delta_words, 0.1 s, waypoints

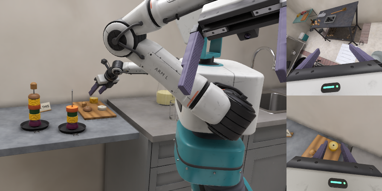R -249 414 1628, -51 67 54, 73 0 69, 56. L 124 70 400, -26 66 -71, -76 31 57, 128. Base. Camera 494, 1 25 97, 100 -6 0

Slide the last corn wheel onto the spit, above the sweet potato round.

R left 9 down 34 away 9 L right 0 B500500500
